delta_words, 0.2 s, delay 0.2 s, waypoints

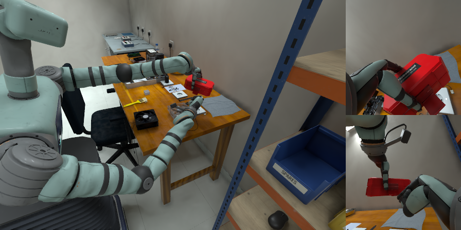R 119 432 742, -3 26 97, 82 -55 17, 0, tips 18 37 67, 15 39 104, 5 37 63. L 135 387 833, 16 96 22, -51 27 -82, 81, tips 13 10 103, 17 -91 104, 2 -88 106. Camera 1352, 1 59 81, 100 -1 0

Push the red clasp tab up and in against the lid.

R right 2 down 2 away 23 tipaway 0t501500500i500501501m500500500 L up 1 tipaway 0 close 8t503470504i499524505m502513500
